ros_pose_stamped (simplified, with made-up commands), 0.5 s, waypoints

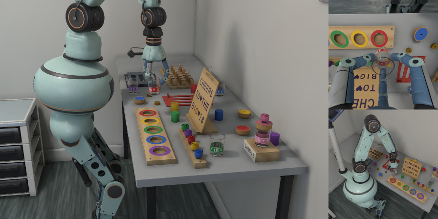R 238 -179 147, 1 0 -100, 51 86 1, 42, tips 0 -29 146, 25 14 146, -25 14 146. Base. Camera 41 -1601 594, 15 92 -37, 99 -16 1
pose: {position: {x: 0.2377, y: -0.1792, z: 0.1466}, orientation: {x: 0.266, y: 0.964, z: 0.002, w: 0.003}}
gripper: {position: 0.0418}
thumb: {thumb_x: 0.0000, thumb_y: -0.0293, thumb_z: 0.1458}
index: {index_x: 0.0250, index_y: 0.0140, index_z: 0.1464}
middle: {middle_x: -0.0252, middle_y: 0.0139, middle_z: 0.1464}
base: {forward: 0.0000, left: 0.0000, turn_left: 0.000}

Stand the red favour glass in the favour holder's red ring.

pose: {position: {x: 0.2093, y: -0.1952, z: 0.0892}, orientation: {x: 0.260, y: 0.966, z: 0.002, w: 0.002}}
gripper: {position: 0.0268}
thumb: {thumb_x: 0.0000, thumb_y: -0.0143, thumb_z: 0.1403}
index: {index_x: 0.0037, index_y: 0.0027, index_z: 0.1366}
middle: {middle_x: -0.0039, middle_y: 0.0026, middle_z: 0.1366}
base: {forward: -0.0002, left: -0.0001, turn_left: 0.000}
